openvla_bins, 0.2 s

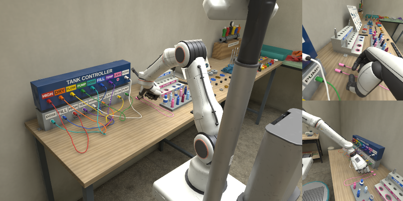R -50 -22 1533, -41 58 70, 71 -28 65, 5, tips 25 47 155, 25 86 157, 9 62 105, -14 57 94, -31 55 84. Base. Camera 746, 6 -88 -46

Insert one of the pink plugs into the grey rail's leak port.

124 129 149 129 130 129 9 128 128 128 128 128 128 128 128 128 128 128 128 128 128 128 128 128 128
